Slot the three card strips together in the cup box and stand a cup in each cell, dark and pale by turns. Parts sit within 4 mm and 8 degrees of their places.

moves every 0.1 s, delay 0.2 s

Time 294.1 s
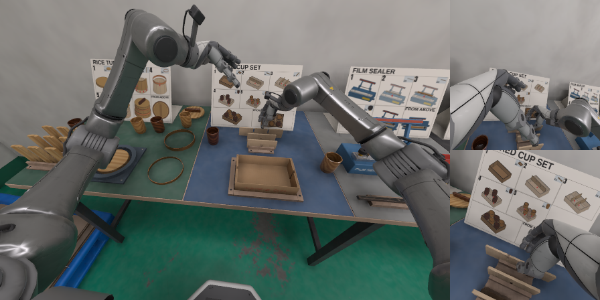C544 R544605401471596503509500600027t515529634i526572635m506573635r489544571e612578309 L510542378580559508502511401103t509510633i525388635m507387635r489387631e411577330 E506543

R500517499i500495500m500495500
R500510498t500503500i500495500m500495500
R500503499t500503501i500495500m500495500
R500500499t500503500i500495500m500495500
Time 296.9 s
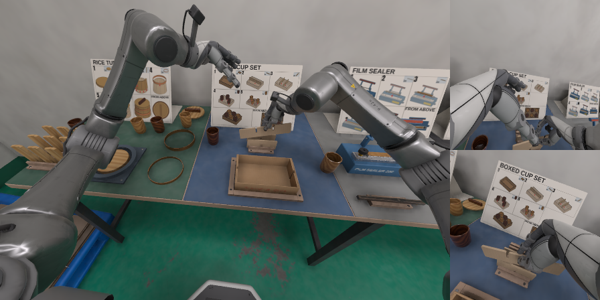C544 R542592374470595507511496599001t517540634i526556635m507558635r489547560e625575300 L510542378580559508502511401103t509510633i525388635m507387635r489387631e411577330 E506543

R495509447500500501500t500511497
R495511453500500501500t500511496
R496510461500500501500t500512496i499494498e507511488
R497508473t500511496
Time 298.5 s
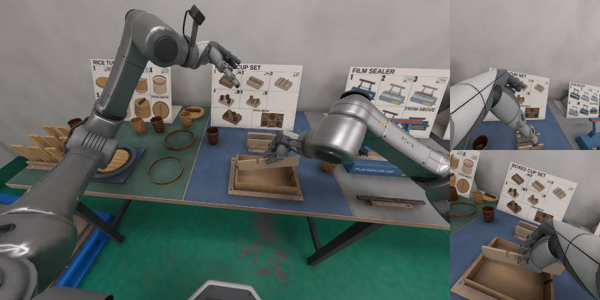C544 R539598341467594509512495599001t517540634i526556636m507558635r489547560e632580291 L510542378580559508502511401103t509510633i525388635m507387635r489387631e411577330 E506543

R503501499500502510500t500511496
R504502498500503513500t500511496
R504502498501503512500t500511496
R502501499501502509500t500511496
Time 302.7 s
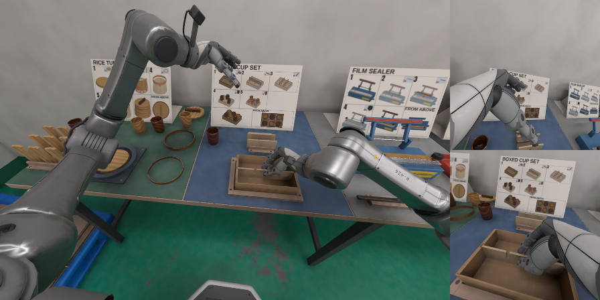C544 R539613341452587512517497598014t516534634i526563636m507564635r489546561e637593276 L510542378580559508502511401103t509510633i525388635m507387635r489387631e411577330 E506543

R500481501500500499500t499497500r500499506e498494509
R501475503m500502500
R502477511499500498500r500499503
R505485522499499496500r500499502
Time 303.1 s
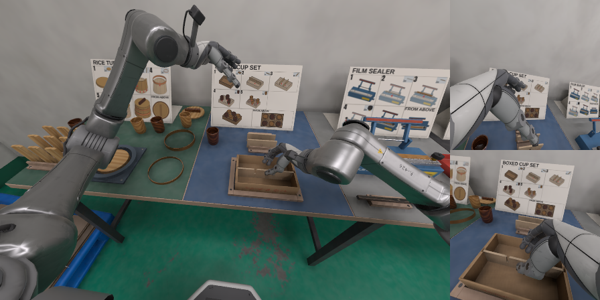C544 R539606342452587512518496598030t515527634i526574636m507573635r489544570e636590280 L510542378580559508502511401103t509510633i525388635m507387635r489387631e411577330 E506543

R508493533498498494500t500501500
R510498543498497493500
R511500548498497493500
R512501548498497492500e485492522
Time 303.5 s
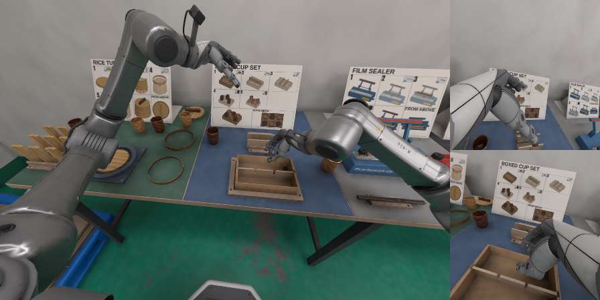C544 R543602356459591508515498599030t515527634i526574636m507574635r489543571e633584287 L510542378580559508502511401103t509510633i525388635m507387635r489387631e411577330 E506543

R511501544499498493500
R509500537500498494500
R507500527500499495500
R504500517500499497500
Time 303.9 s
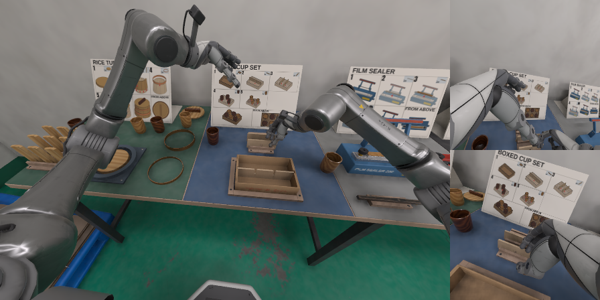C544 R548603374468595503510500599030t515528634i526574636m507574635r489543571e628580295 L510542378580559508502511401103t509510633i525388635m507387635r489387631e411577330 E506543

R502499509
R501499503501500499500
hold
hold
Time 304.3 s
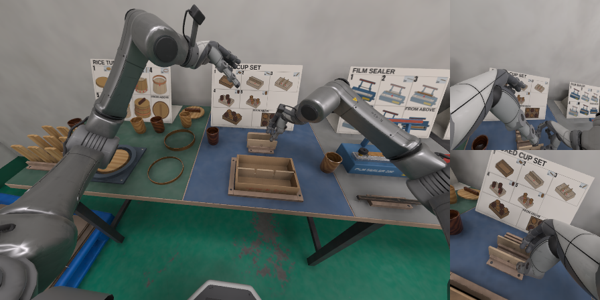C544 R549603380471596502509500600030t515528634i526574636m507574635r489543571e626578298 L510542378580559508502511401103t509510633i525388635m507387635r489387631e411577330 E506543

R501505499i500498500m500499501
R502511500500501500500t501503501i500494500m500495501
R502517500m500495500
R501520500t501504500i500494499m500494499
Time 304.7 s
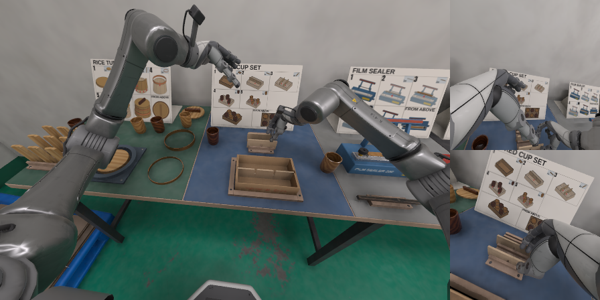C544 R550606380471596503510500600027t515528634i526571636m507572636r489543571e626579297 L510542378580559508502511401103t509510633i525388635m507387635r489387631e411577330 E506543

R500516499t501505500i500494500m500494500
R499510499t501505500i500495500m500495500
Rt501504500i500495500m500495500
R500501499t501505500i500494500m500495500
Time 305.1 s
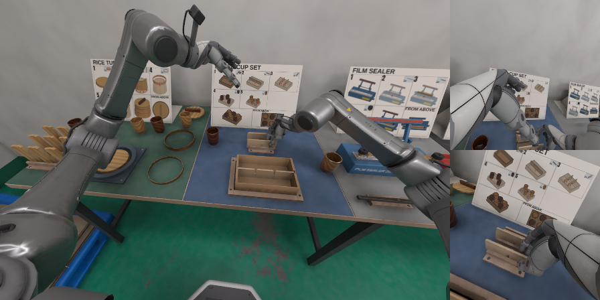C544 R550613380471596503510500599013t516534634i526564636m507564635r489543571e626582296 L510542378580559508502511401103t509510633i525388635m507387635r489387631e411577330 E506543

Rt501505500i500495500m500495500
Rt501505500i500494500m500495500
Rt501505500m500496500
Rt500504499i499498499m500498499
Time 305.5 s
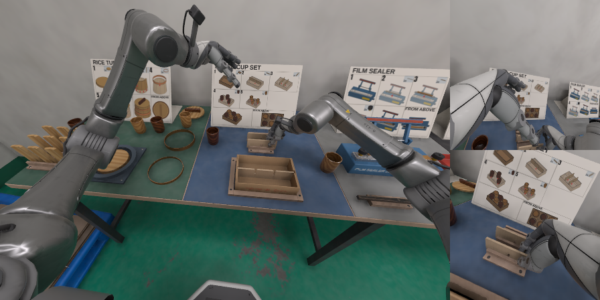C544 R550613380471596503510500599003t517539635i526558636m507558636r489543571e626583296 L510542378580559508502511401103t509510633i525388635m507387635r489387631e411577330 E506543

Rt501509497i498497498m499497498r500500497
Rt501514495i498495497m499495496
Rt501513495i499494497r500500497
Rt501513496i499492498m500493497r500500497
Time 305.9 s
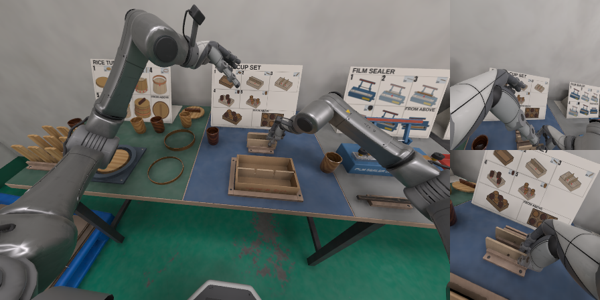C544 R550613380471596503510500599001t517540634i525558635m507557635r489543569e626583296 L510542378580559508502511401103t509510633i525388635m507387635r489387631e411577330 E506543

Rt501512496r500500497
Rt501512496i498492497m499493497r500500497
R499498499t501513496i498493497r500501497
R499492499t501513495r500501497
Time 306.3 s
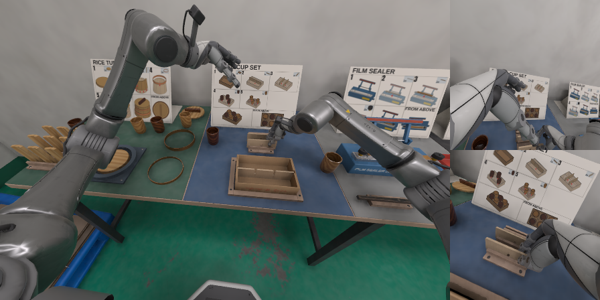C544 R550613380471596503510500599000t517540634i526556636m507557635r489543566e626583296 L510542378580559508502511401103t509510633i525388635m507387635r489387631e411577330 E506543

R500485499t501513495r500501497e498498503
R500479499t501513495
R499477498500501500500t501513496r500501498
R499479495501504500500t501513496
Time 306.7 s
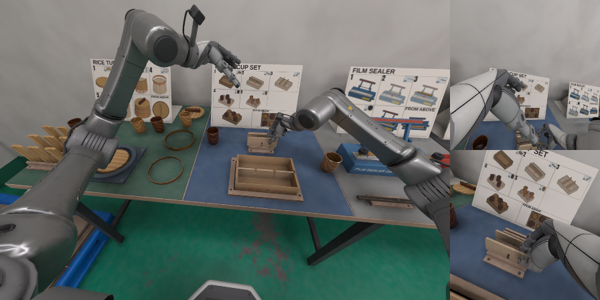C544 R550608380471596503510500599000t517540634i526557636m506557635r489545562e626581297 L510542378580559508502511401103t509510633i525388635m507387635r489387631e411577330 E506543

R499483492501506500500t501513496r500502499
R499489486501511500500t501514496
R498493482501516500500t501514496
R498495479501518500500t500513496
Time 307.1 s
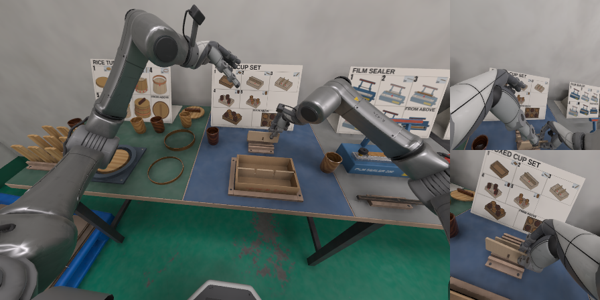C544 R549601377471595507520499598000t517540634i526557636m506557635r489547560e627577297 L510542378580559508502511401103t509510633i525388635m507387635r489387631e411577330 E506543

R497496478501519500500t500513495
R497497478501519499500t500513495
R497497478501519499500t500513495e492495510
R497497478501519500500t500513496e492484512
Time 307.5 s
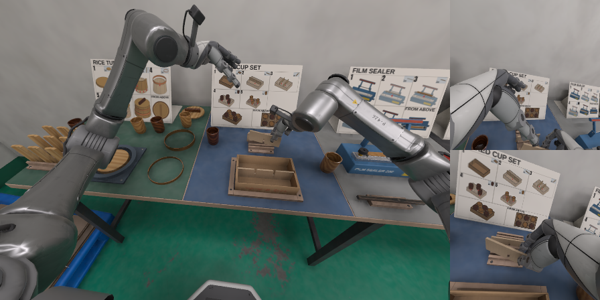C544 R549600369474595517546497589000t517540634i526557636m506557635r489547560e625576299 L510542378580559508502511401103t509510633i525388635m507387635r489387631e411577330 E506543

R497497478500519500500t500513496e492477514
R497497478500519499500t500513496e490474516
R496498478500519499500t500514496m500495498e486472518
R496498478501519499500t500514496e484474518
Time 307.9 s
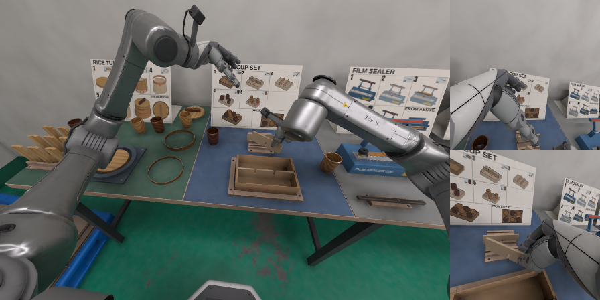C544 R548599360479595525569496573000t517540634i526557636m506557635r489547560e622568304 L510542378580559508502511401103t509510633i525388635m507387635r489387631e411577330 E506543

R496498478500519500500t500513495e481464518
R496499478500519500500t500513495m499494497e480450519
R497499478500519499500t500513496e476445517
R497499478500519499500t500513496e473449515
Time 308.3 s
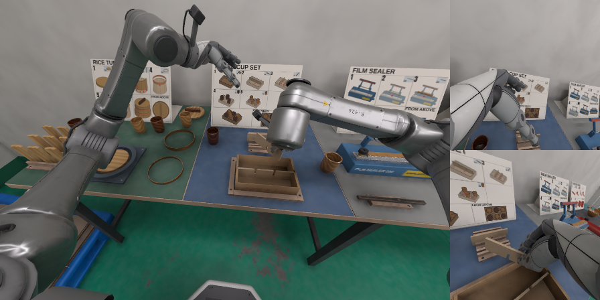C544 R547599351487594532586495551000t517540634i526557636m507557636r489547560e615553311 L510542378580559508502511401103t509510633i525388635m507387635r489387631e411577330 E506543

R497499479500519500500t500513496e472456512
R498498479500520500500t500513495e470466511
R498498479500520500500t499513495e472471509
R497499479500519500500t499513495e473478508
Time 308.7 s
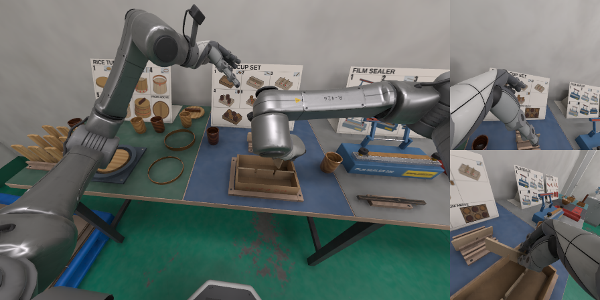C544 R547598343497593536597494525000t517540634i526557636m506557635r489547560e604534317 L510542378580559508502511401103t509510633i525388635m507387635r489387631e411577330 E506543

R497500479500518500500t499513496m500494497e475483506
R497500482500517500500t499513496e479486505
R498500485499514500500t499513496e483490504
R499500489499509500500t499513496e488491502
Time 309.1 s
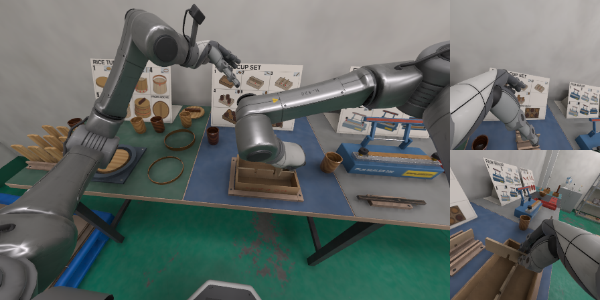C544 R546598335506592538600494499000t517540634i526557636m507557635r489547560e594525319 L510542378580559508502511401103t509510633i525388635m507387635r489387631e411576330 E506543

R499499493500506500500t499513495e492493501
Rt499513495e496496500
R500499498t499513495
Rt499513496
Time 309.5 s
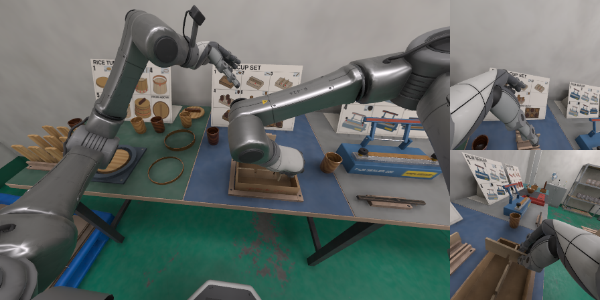C544 R546598332510592537599494489000t517540634i526557636m507557635r489547560e590523320 L510542378580559508502511401103t509510633i525388635m507387635r489387631e411577330 E506543

Rt499513496
Rt499513496
Rt499513496
Rt499513496
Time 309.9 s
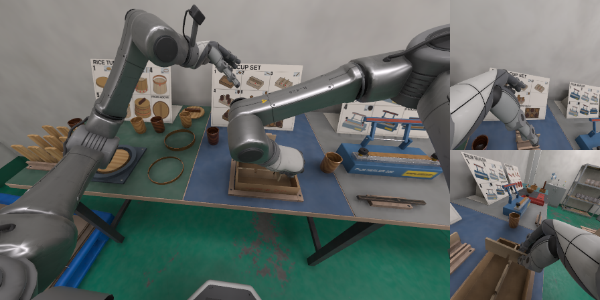C544 R546598332510592537599494489000t517540634i526557635m507557635r489547560e590522320 L510542378580559508502511401103t509510633i525388635m507387635r489387631e411577330 E506543

Rt499513496
Rt499513496
Rt499513495
Rt499513495
R501499498t499513495
Rt498513496
R501500499t498513496
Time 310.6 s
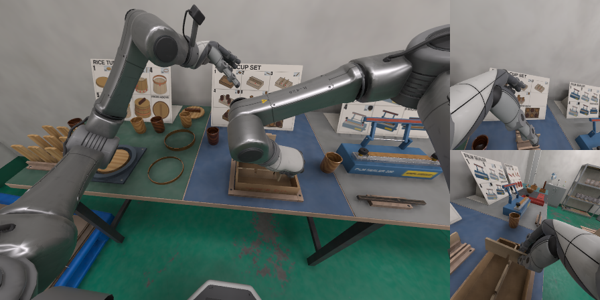C544 R546598332510592537599494489000t517540634i526557635m507557635r489547560e590522320 L510542378580559508502511401103t509510633i525388635m507387635r489387631e411577330 E506543

Rt498513496
Rt498513496
R501501498t498513496
R501506498t498513496e496500501
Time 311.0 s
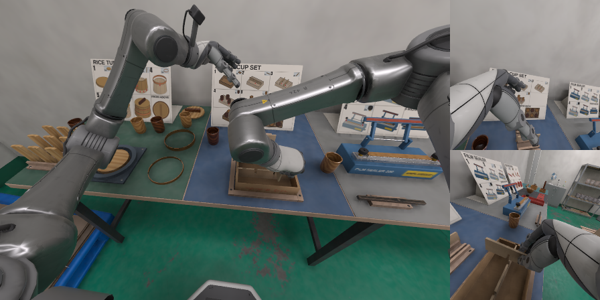C544 R546598332510592537599494489000t517540634i526557635m507557635r489547560e590523320 L510542378580559508502511401103t509510633i525388635m507387635r489387631e411577330 E506543

R500509498t498513496e494497501
R500507498t498513495e493495500
R500506498t498513495e494496500
R501505498t498513495e494496500
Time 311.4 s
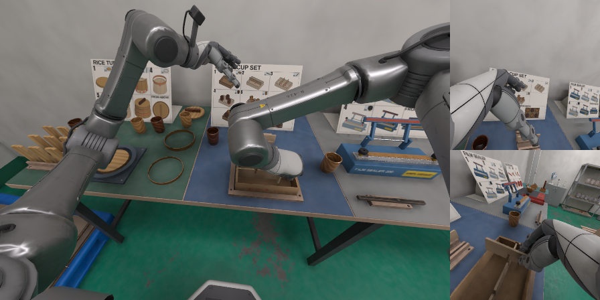C544 R546602331510592537599494489000t517540634i526557636m507557635r489547560e588521320 L510542378580559508502511401103t509510633i525388635m507387635r489387631e411577330 E506543

R500504498t498513496e495496500
R500502498498500500500t498513496e496494499
R500501499496500500500t498513496e498495499
R501500500494500501500t498513496e501495498
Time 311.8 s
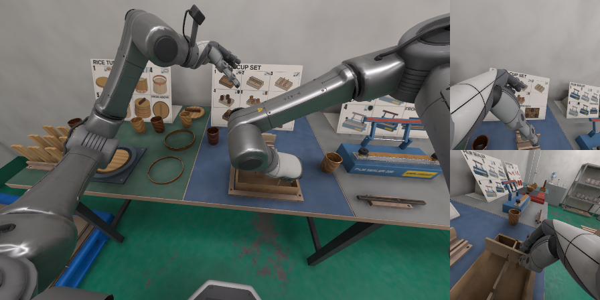C544 R546604331510593536599494489000t517540634i526557635m507557635r489547560e585519320 L510542378580559508502511401103t509510633i525388635m507387635r489387631e411577330 E506543

R501502501494500501500t498513496e500494498
R501505501t498513496e496496499
R501508500499500500500t498513495e494499501
R500509500t498513495e493500502
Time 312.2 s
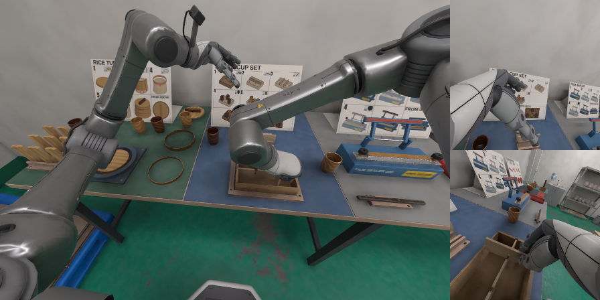C544 R546605331510595529599493489000t517540634i526557636m507557635r489547560e585516319 L510542378580559508502511401103t509510633i525388635m507387635r489387631e411577330 E506543

R500512500t498513496e491499502
R501515499t498513496e490502503
R500515499t498513496e493506504
R500512499t497513496
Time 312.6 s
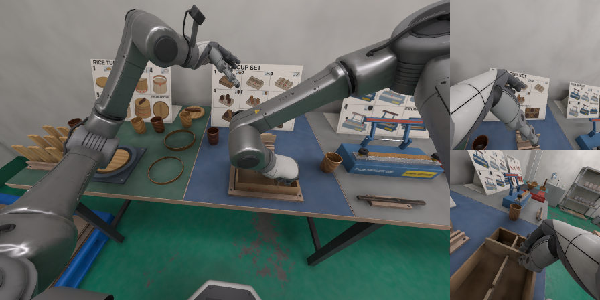C544 R546611332510595529599493489000t517540634i526557635m507557635r489547560e581516320 L510542378580559508502511401103t509510633i525388635m507387635r489387631e411577330 E506543

R501508498t497513496
R501503498t497513496
Rt497513495
Rt497513495
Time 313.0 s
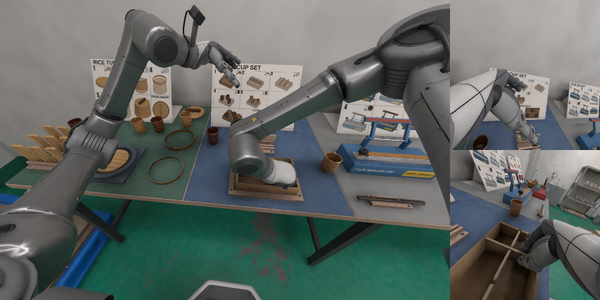C544 R546615331510595529599493489000t517540634i526557636m507557635r489547560e580518321 L510542378580559508502511401103t509510633i525388635m507387635r489387631e411577330 E506543

Rt497513496
Rt497513496
Rt497513496
Rt498507498i499497499m500497499
Rt500500499i500499500m500499500
Rt500499500i500501500m500501500
hold
Rt500499500i500501500m500501500
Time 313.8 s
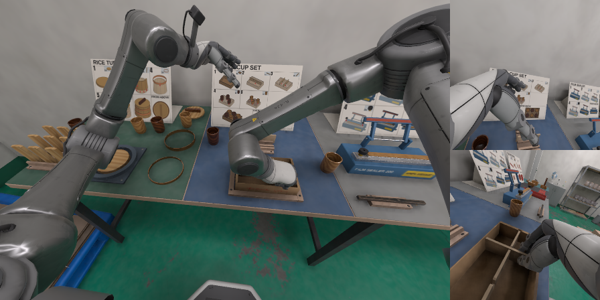C544 R546615331510595529599493489002t517539634i526557636m507557636r489547560e580518321 L510542378580559508502511401103t509510633i525388635m507387635r489387631e411577330 E506543

Ri500502500m500502500
Rt499495500i500505500m500505500
Rt499493500i500511500m500510500r500498505
R501495499t498490500i500512500m500512500r500497507
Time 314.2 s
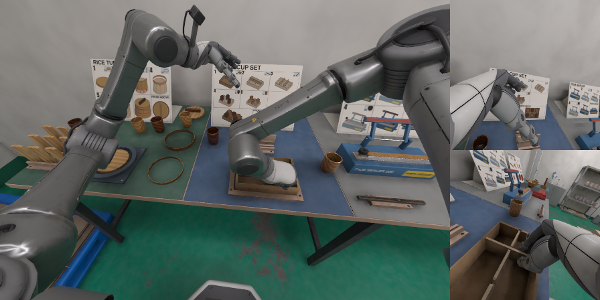C544 R546615331510595529599493489006t516537634i526559636m507559635r489547560e580518321 L510542378580559508502511401103t509510633i525388635m507387635r489387631e411577330 E506543

R501487499t499492500i500510500m500510500r500497507
R500479500500499500500t499496500r500499506
R500474502500498500500t500499500
R501477506500495500500t500501500
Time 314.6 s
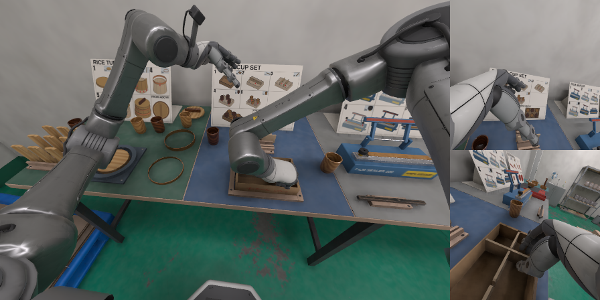C544 R546611331510595529599493490029t515527634i526572636m507572635r489543568e581515320 L510542378580559508502511401103t509510633i525388635m507387635r489387631e411577330 E506543

R502486512500490500500r500500501
R503494518500486501500
R504498522499483501500
R504499524499481501500
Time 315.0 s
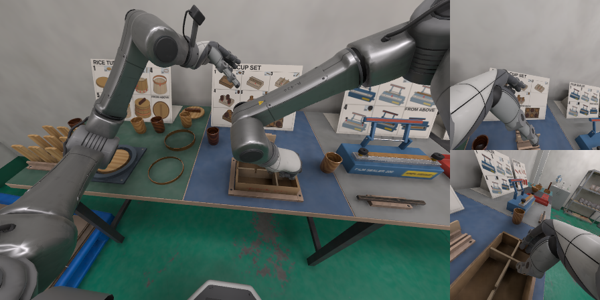C544 R546604336506595529600493500030t515528634i526573636m507573635r489543571e585509317 L510542378580559508502511401103t509510633i525388635m507387635r489387631e411577330 E506543

R504500524500480501500
R504499524501480501500
R504499524500480501500
R504499524500480501500e517497491
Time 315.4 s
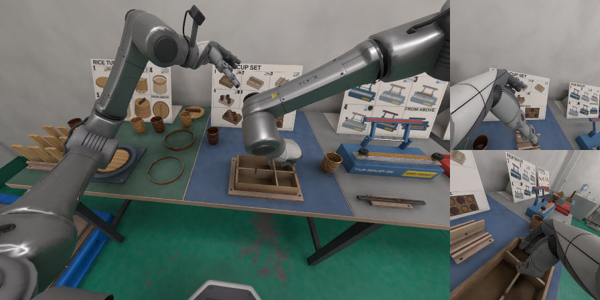C544 R547604346497596528596495528030t515528634i526573636m507573635r489543571e592508313 L510542378580559508502511401103t509510633i525388635m507387635r489387631e411577330 E506543

R504500525500480501500
R503499525500480501500
R504499525500480501500
R504499525501480501500
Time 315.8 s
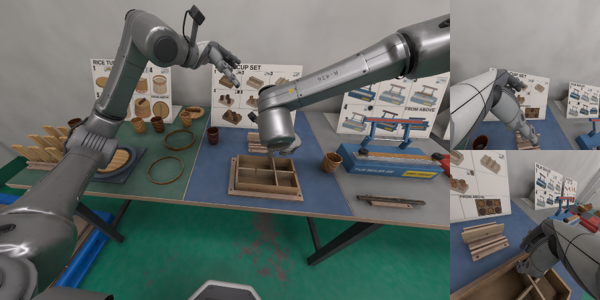C544 R548604357488596525584496555030t515528634i526573636m507573635r489543571e600507309 L510542378580559508502511401103t509510633i525388635m507387635r489387631e411577330 E506543

R504499525501480501500
R503499525500480501500
R503499525500480501500
R504499525500480502500
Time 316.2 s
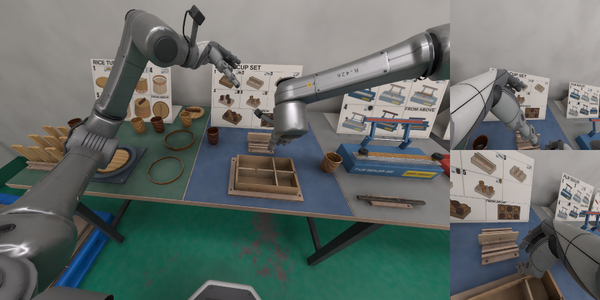C544 R549604368481596520564497577030t515528634i526573636m507573635r489543571e607509306 L510542378580559508502511401103t509510633i525388635m507387635r489387631e411577330 E506543

R504500525500480502500
R503500525500480502500
R502500525500480502500e507511500
R502498524500482502500
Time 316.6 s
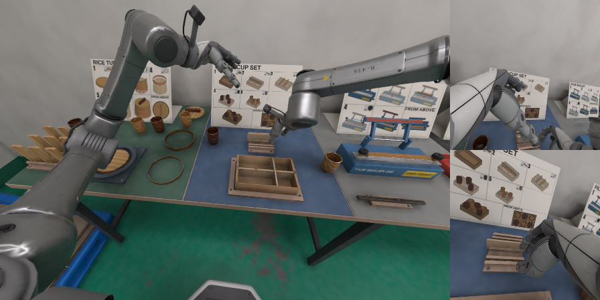C544 R549604379475596512539499592030t515528634i526573636m507573635r489543571e613513304 L510542378580559508502511401103t509510633i525388635m507387635r489387631e411577330 E506543

R502499520500484501500
R502499516501488501500
R502499510501492502500
R501499505
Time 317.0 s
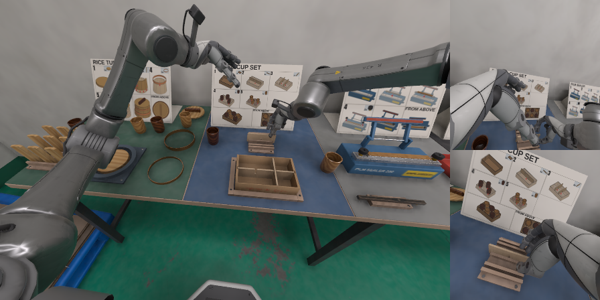C544 R550603388472596504515500599030t515528634i526573636m507573635r489543571e615517304 L510542378580559508502511401103t509510633i525388635m507387635r489387631e411577330 E506543

R500499501501499501500
hold
hold
R500499499500500500500
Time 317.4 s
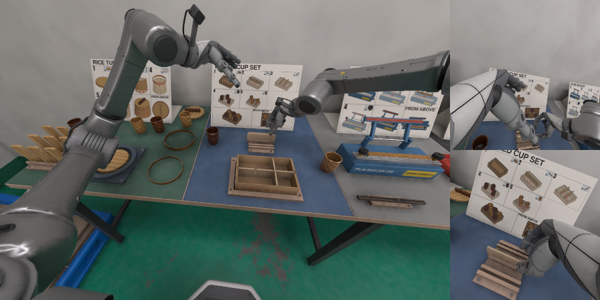C544 R551603390471596503510500600030t515528634i526573636m507573635r489543571e616519304 L510542378580559508502511401103t509510633i525388635m507387635r489387631e411577330 E506543

R500500499t500502500i500497500m500498500
R500505499t501506500i500494500m500495500
R499511498i500494500m500495500
R499517498t501505500i500494500m500495500
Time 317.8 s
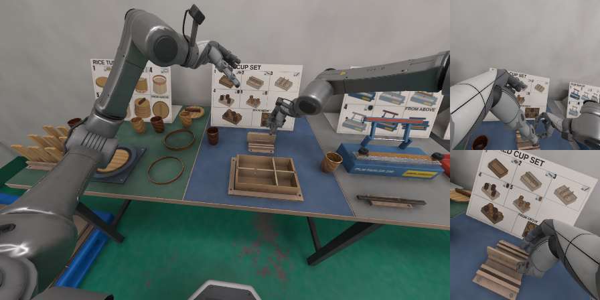C544 R551604390471596503510500600027t515529634i526572636m507572635r489543571e616519305 L510542378580559508502511401103t509510633i525388635m507387635r489387631e411577330 E506543

R499520499t501504500i500494500m500495500
R500517499t501504500i500494500m500495500
R500511499500500500500t501504500i500494500m500494500
R500504498t501504500i500493500m500494500
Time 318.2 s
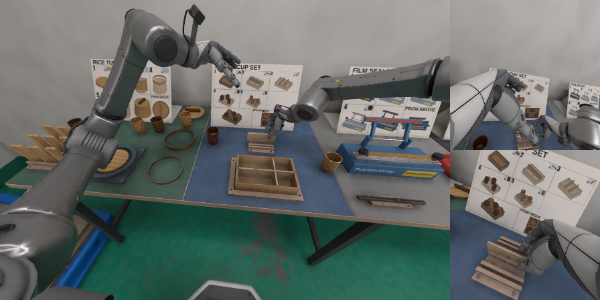C544 R550611390471596503510500600013t516535634i526564636m507565636r489543571e615523307 L510542378580559508502511401103t509510633i525388635m507387635r489387631e411577330 E506543

R500501498t501504500i500494500m500494500
Rt501504500m500494500
Rt500503499i499496498m500499499
Rt501508497i498494497m499498497r500500498
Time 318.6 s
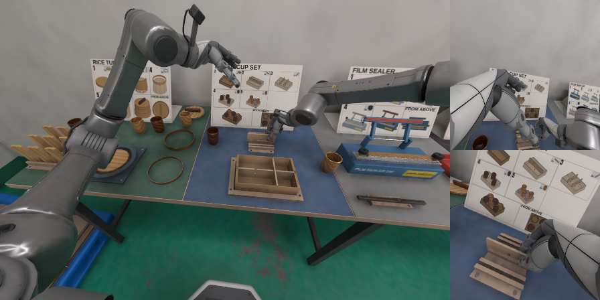C544 R551613390471596503510500600003t517539635i527558637m507558636r489543571e615524307 L510542378580559508502511401103t509510633i525388635m507387635r489387631e411577330 E506543

Rt501513495i498493497m499496497r500500497
Rt501513495r500500497
Rt501513496m500495498r500500497
Rt501512496i498492497r500500497
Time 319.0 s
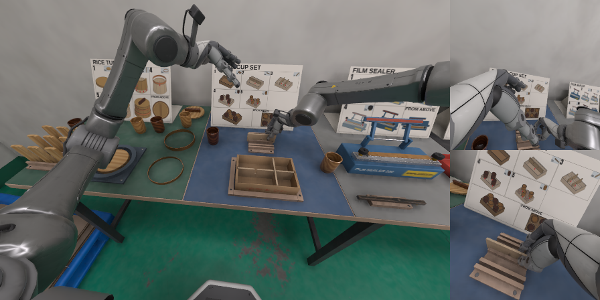C544 R551613390471596503510500600001t517540634i526557636m506558635r489543569e615524307 L510542378580559508502511401103t509510633i525388635m507387635r489387631e411577330 E506543

Rt501512496r500500497
Rt501512496r500501497
Rt501512496i497492497r500501497
Rt501512496r500501497
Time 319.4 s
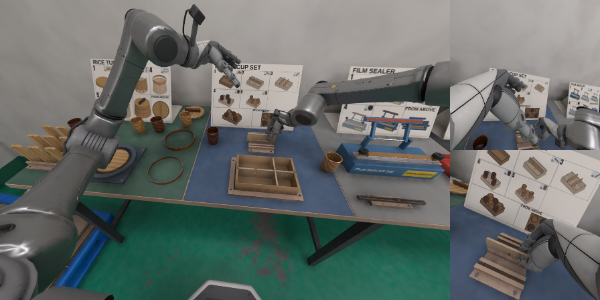C544 R551613390471596503510500600001t517541634i527557636m507558635r489544565e615524307 L510542378580559508502511401103t509510633i525388635m507387635r489387631e411577330 E506543

Rt501512496r500501497
R499499498t501512496
Rt501512496r500501499
Rt500512496r500501499
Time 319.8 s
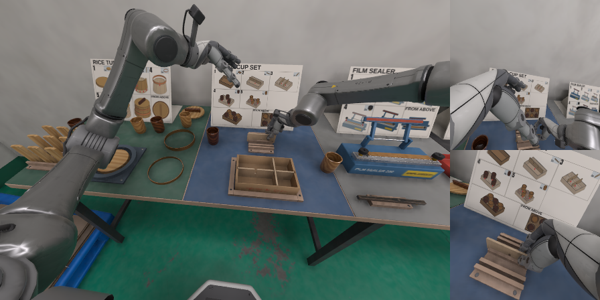C544 R550613390471596503510500600001t517541634i526557636m507558635r489545561e615524307 L510542378580559508502511401103t509510633i525388635m507387635r489387631e411577330 E506543

Rt500512496
Rt500512496
Rt500512496m499496498
Rt500512496
Rt500512496 Lr500509501
Rt500512496m500496498 Lr499540495
Rt500512496 Li501500500r500566467
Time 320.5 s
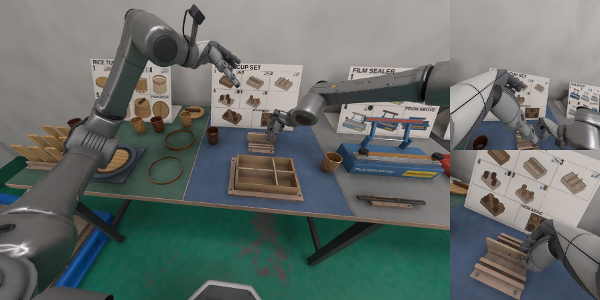C544 R550613390471596503510500600001t517541634i526557636m506558635r489546560e615524307 L510542378580559508502511401103t509510633i525388635m507387635r489389632e411577330 E506543

Rt500512496 Lr500554446
Rt500512496 Lr502525453
Rt500512496 Lr501503474
Rt500512496 Lr501500491
